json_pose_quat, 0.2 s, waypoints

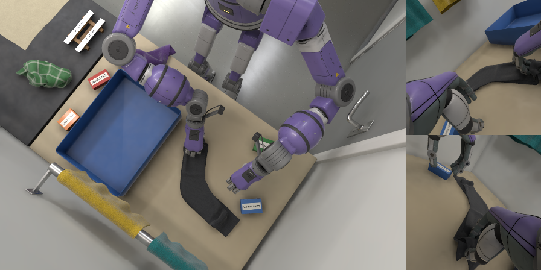R 453 110 17, 4 1 -100, 94 34 4, 18, tips 15 29 124, 21 61 125, 4 63 125, -13 59 121. L 489 292 84, 0 -1 -100, -92 39 0, 40, tips 15 -19 124, 21 -75 125, 4 -75 125, -12 -75 122. Base. Camera 581 199 1302, -13 -7 -99, -47 88 0
{"right": {"position": [0.453, 0.110, 0.017], "rotation": [0.012, 0.574, 0.818, 0.014], "gripper": 0.018, "thumb": [0.015, 0.029, 0.124], "index": [0.021, 0.061, 0.125], "middle": [0.004, 0.063, 0.125], "ring": [-0.013, 0.059, 0.121]}, "left": {"position": [0.489, 0.292, 0.084], "rotation": [0.002, 0.551, -0.835, 0.003], "gripper": 0.040, "thumb": [0.015, -0.019, 0.124], "index": [0.021, -0.075, 0.125], "middle": [0.004, -0.075, 0.125], "ring": [-0.012, -0.075, 0.122]}, "base": [0.000, 0.000, 0.000]}

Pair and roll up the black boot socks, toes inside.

{"right": {"position": [0.456, 0.111, 0.016], "rotation": [0.010, 0.575, 0.818, 0.011], "gripper": 0.010, "thumb": [0.015, 0.033, 0.124], "index": [0.021, 0.056, 0.125], "middle": [0.004, 0.059, 0.126], "ring": [-0.013, 0.054, 0.121]}}
